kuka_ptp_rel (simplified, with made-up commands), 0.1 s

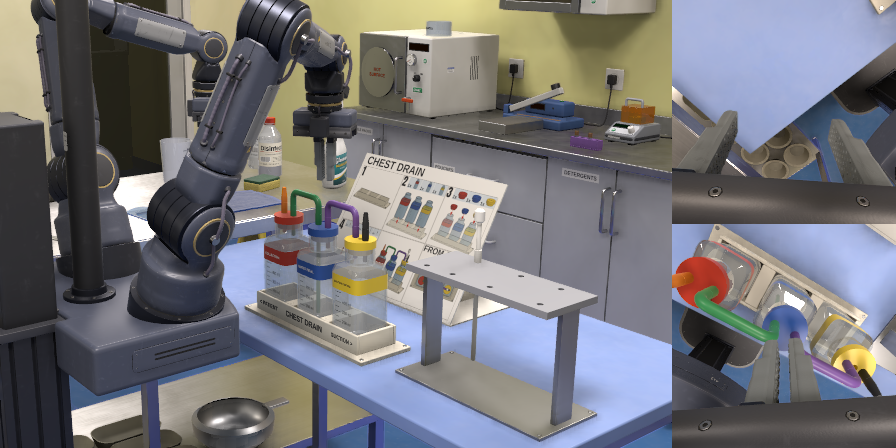R joints -4 16 25 100 -25 75 3, 401 -118 1155, 3 1 -100, 57 -82 1, 8. L joints 8 5 14 105 -22 73 -34, 381 255 1142, 0 -1 -100, -72 -69 1, 74. Torso joints 588. Base. Camera -694 -1498 1534, 61 75 -26, 78 -63 1

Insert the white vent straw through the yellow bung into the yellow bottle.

R: PTP_REL {A1 2.45, A2 -1.79, A3 -2.13, A4 -0.44, A5 0.32, A6 -0.45, A7 0.38}
R: GRIP(36.0)
